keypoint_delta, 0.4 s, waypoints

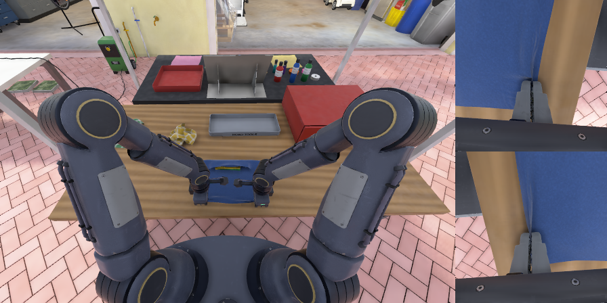R 122 680 275, 0 100 0, -1 0 100, 2. L -98 680 282, 0 100 -1, 0 -1 -100, 1. Base. Head 0 52. Camera 693, 0 78 62, 100 0 0

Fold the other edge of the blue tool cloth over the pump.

R500502503500499504500499495 L499502503500499504500499495 B500500500
